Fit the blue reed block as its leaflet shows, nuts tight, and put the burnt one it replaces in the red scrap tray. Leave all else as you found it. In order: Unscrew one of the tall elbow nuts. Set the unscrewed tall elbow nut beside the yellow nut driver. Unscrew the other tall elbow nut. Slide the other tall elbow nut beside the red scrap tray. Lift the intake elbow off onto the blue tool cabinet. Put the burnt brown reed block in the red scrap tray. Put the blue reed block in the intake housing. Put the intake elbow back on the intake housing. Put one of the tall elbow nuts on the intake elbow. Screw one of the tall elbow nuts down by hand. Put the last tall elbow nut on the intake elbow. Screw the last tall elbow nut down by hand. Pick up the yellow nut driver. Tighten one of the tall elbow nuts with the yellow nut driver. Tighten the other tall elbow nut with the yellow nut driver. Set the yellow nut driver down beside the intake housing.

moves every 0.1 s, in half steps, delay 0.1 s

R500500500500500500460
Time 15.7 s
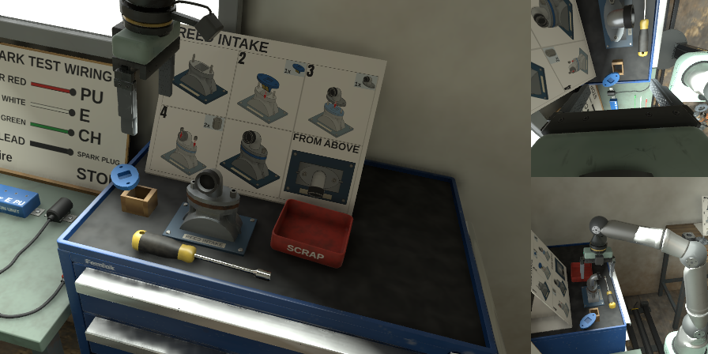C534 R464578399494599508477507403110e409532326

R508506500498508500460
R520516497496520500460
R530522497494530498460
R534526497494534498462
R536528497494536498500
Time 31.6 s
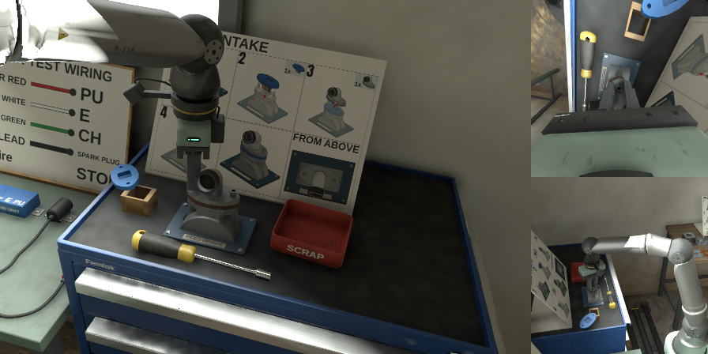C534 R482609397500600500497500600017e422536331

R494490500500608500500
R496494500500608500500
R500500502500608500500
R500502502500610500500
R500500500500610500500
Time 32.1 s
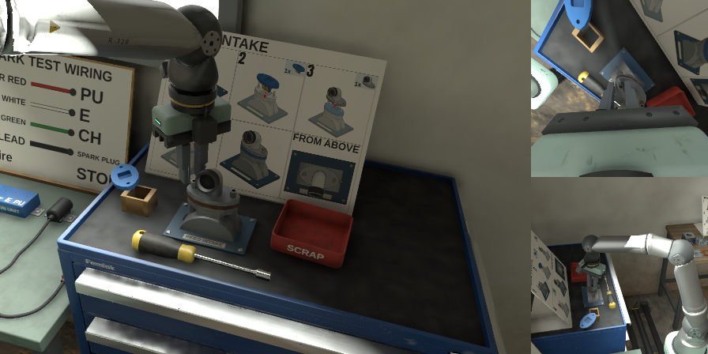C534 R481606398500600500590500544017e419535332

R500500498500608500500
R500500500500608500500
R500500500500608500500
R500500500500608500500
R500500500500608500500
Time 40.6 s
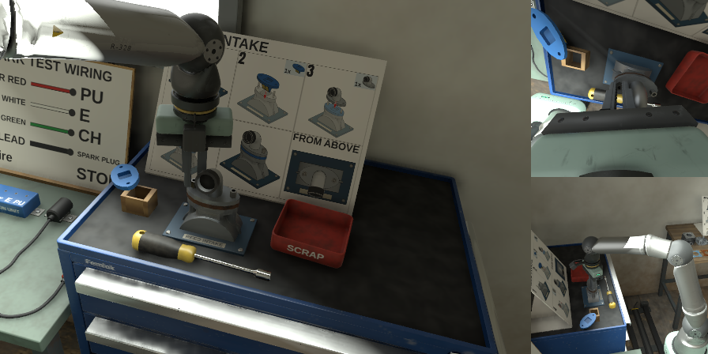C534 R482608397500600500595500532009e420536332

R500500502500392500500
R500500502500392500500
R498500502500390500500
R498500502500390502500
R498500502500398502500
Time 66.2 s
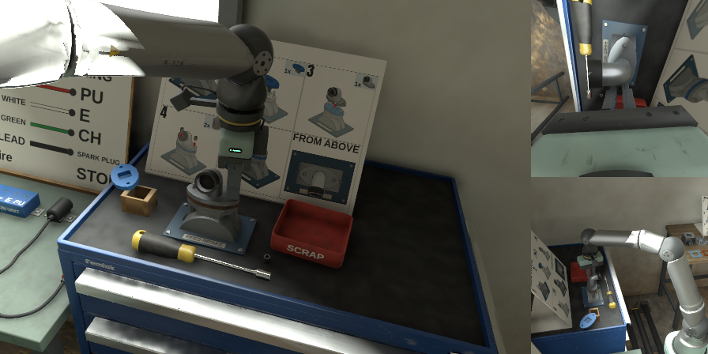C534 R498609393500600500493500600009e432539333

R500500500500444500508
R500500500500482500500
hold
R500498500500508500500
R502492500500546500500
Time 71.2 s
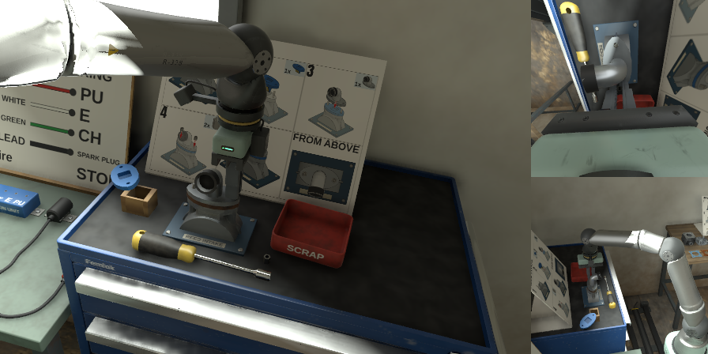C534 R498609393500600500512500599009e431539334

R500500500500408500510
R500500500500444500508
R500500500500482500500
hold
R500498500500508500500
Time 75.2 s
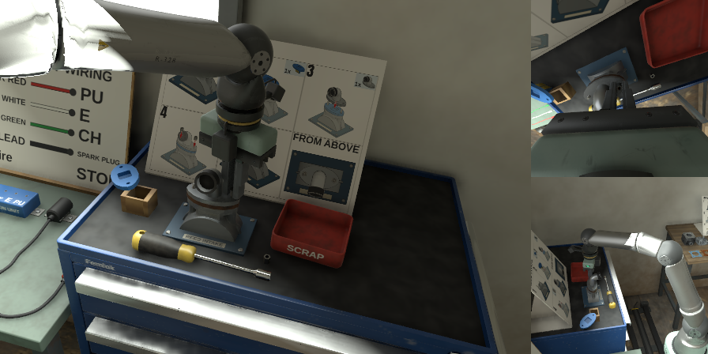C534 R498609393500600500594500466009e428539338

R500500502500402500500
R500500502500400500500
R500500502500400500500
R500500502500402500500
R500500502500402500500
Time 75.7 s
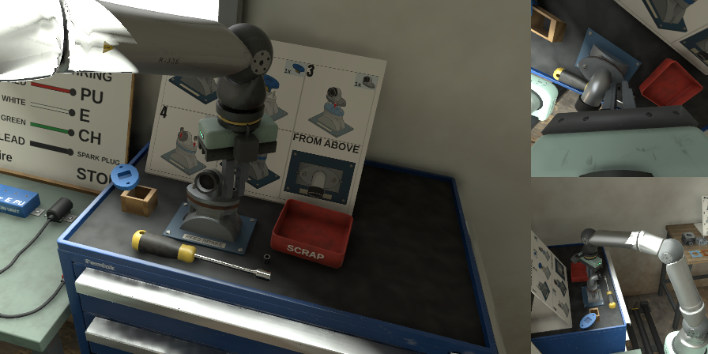C534 R498609393500600500588500548009e429539336

R500500502500402502500
R500500502500402502500
R500500502500402500500
R500500502500400500500
R500500500500400500500
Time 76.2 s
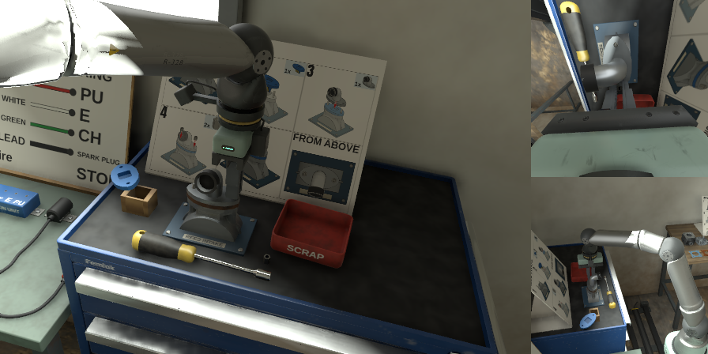C534 R499609393500600499512501599009e432539334

R500500500500408500500
R500500500500444500500
hold
hold
hold
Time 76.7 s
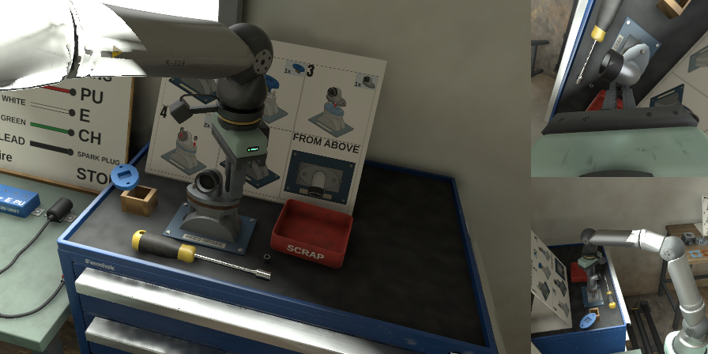C534 R499609394500600500459500591009e433539332

R500500500500500500510
R500500500500500500508
hold
hold
R500496500500524500500
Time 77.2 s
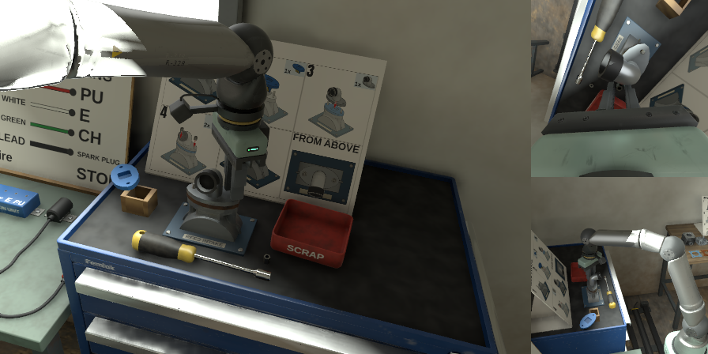C534 R498609394500600500459500591017e433539332

R500490500500570500500
R502486500500600500500
R504488500500608500500
R504492500500608500500
R502498500500608500500
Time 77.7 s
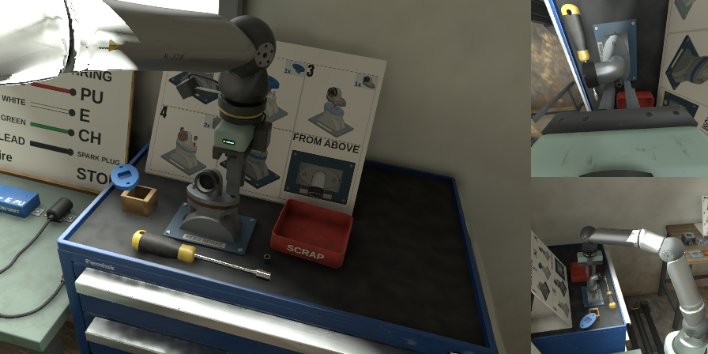C534 R499606393500600500534500594017e432539334

R502500500500608500500
R500500500500608500500
R500500500500608500500
R500500498500608500500
R500500500500610500500
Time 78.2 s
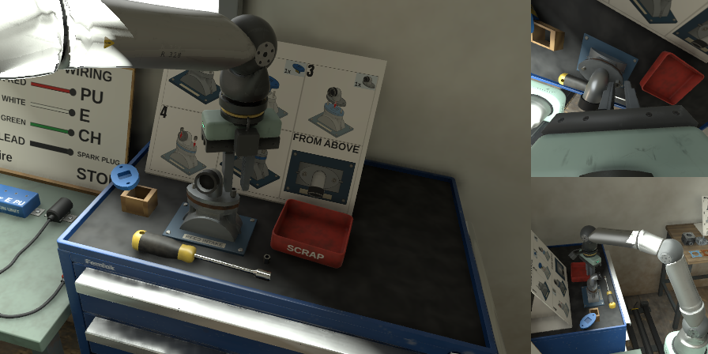C534 R499606393500600500600500508017e429540337

R500500500500610500500
R500500500500608500500
R500500500500608500500
R498502500500608500500
R496506500500608500500
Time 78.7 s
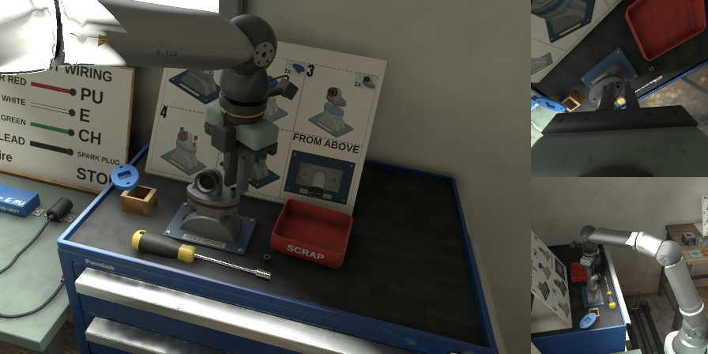C534 R499606393500600500565500424017e427540339

R494510502500608500500
R496514502500608500500
R500512500500610500500
R500506500500610500500
R500502500500584500483
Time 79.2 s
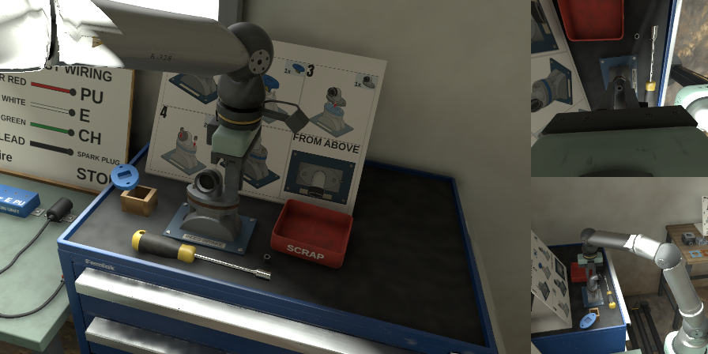C534 R498609394500600500456500410017e424540343

R500500500500538500500
hold
hold
hold
hold
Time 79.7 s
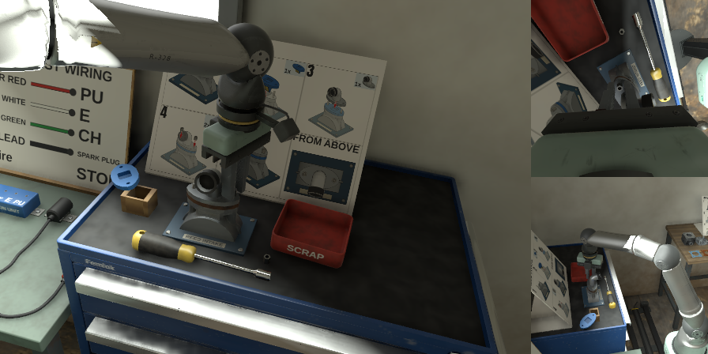C534 R498609393500600499442500419010e424540343

hold
R500500500500500500500
R500500500500478500500
R500500500500438500500
R500500500500410500500
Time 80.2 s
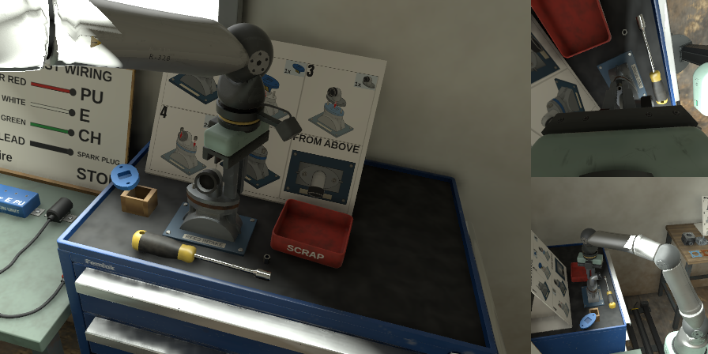C534 R498609393500600500453500411009e424540343

R500500500500402500500
R500500500500402500500
R500500500500402500500
R500500500500402500500
R500500500500402500500
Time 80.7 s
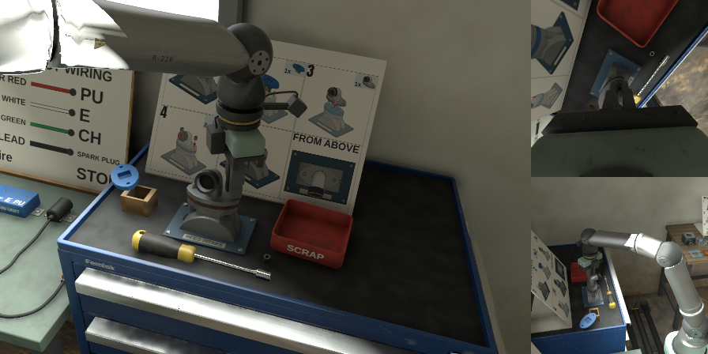C534 R498609393500600500544500410009e426540340

R500500500500400500500
R500500500500400500500
R500500500500402500500
R500500500500402500500
R500500500500402500500
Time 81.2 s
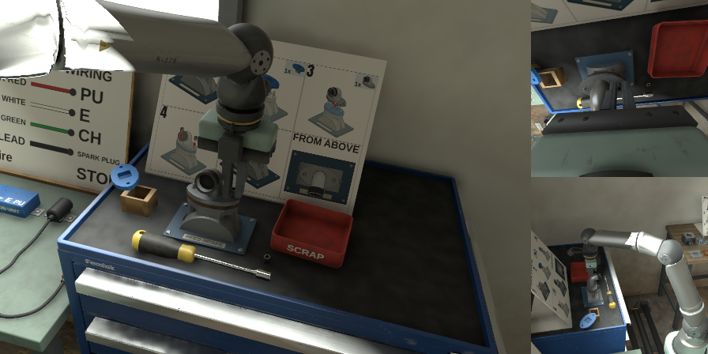C534 R498609393500600500599500484009e428539337

R500500500500402500500
R500500500500402500500
R500500500500400500500
R500500500500400500500
R500500500500402500500
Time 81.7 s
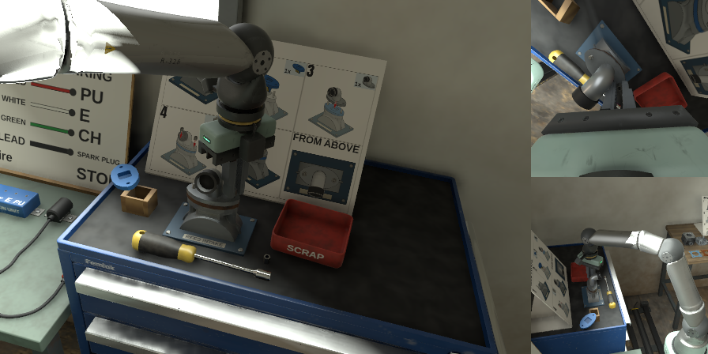C534 R498609393500600500570500571009e430539335

R500500500500402500500
R500500500500402500500
R500500500500402500500
R500500500500402500500
R500500500500424500510
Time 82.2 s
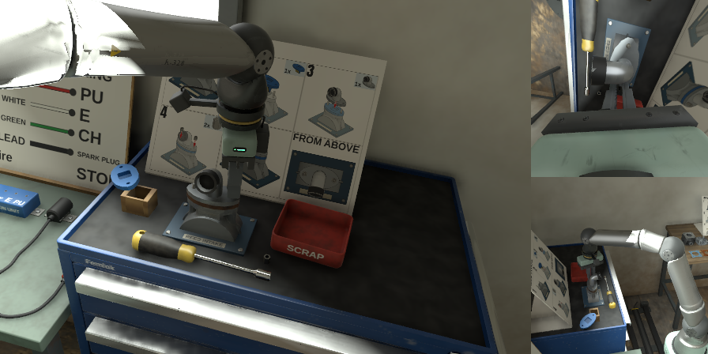C534 R498609393500600500483500599009e432539333

R500500500500464500508
hold
hold
R500496500500522500500
R502490500500558500500
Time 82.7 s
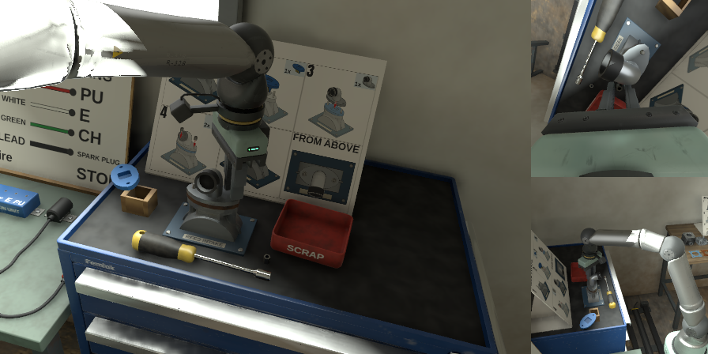C534 R498609393500600500461500592017e433540332

R502492500500582500500
R498504502500590500500
R498510500500590498500
R500506500500590498500
R500500500500570500483
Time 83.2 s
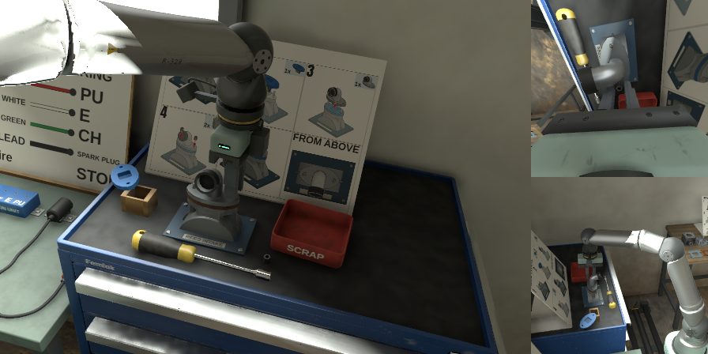C534 R498609394501600500538500592017e431539334

R500500500500534500500
hold
hold
R500500500500482502500
R500500500500456502500
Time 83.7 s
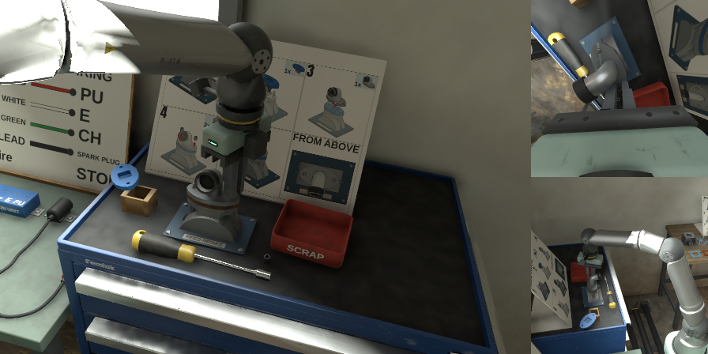C534 R498609394500600500557500582009e430539334

R500498500500454500500
R500496500500476498500
R500492500
R500488500
R500490500
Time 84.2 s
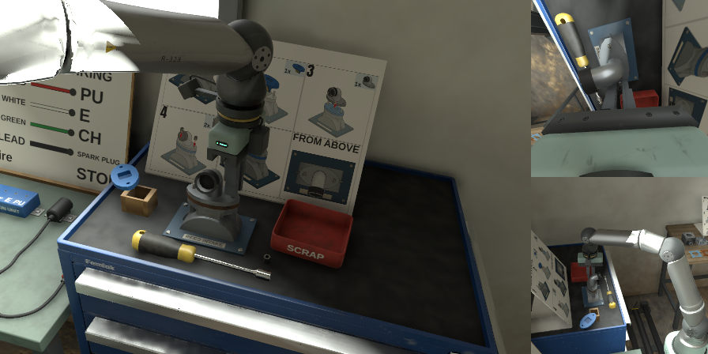C534 R498607393500600500536500593009e431539334

hold
hold
hold
R514494499500524500500
R528490499500552500500
R536504501500576502500
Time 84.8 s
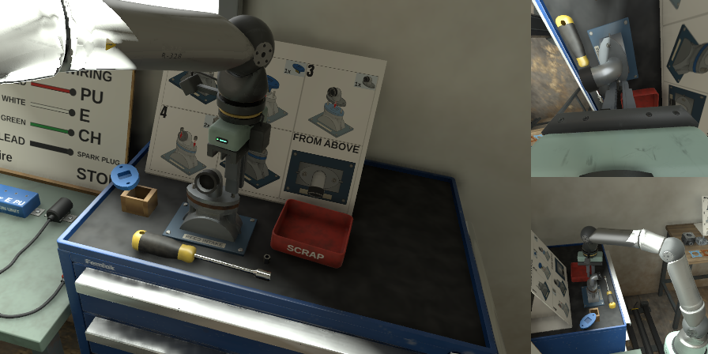C534 R500606393501600500543500590009e431540334

R536518503500592500500
R532524509500600500500
R527524515500602500500
R521526523500604500500
R517526527500604498500
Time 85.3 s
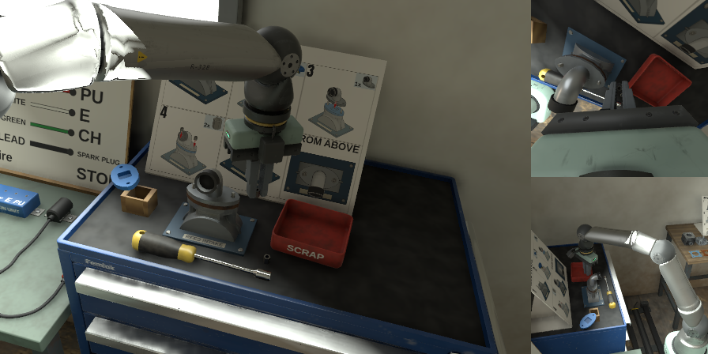C534 R509611396500600500599500516009e437545343

R513524530500602500500
R513524530500602500500
R513524528500602500500
R513524528502602500500
R513526528500600500500
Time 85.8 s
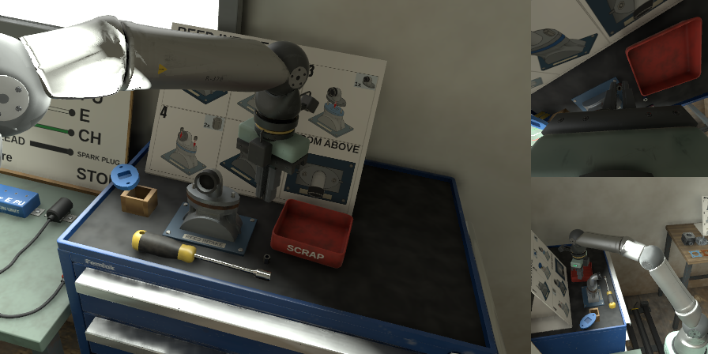C534 R513617403500600500575500433009e439550351

R511530526500590500500
R507534518500560498500
R504536508500532498500
R502538504
R500534500
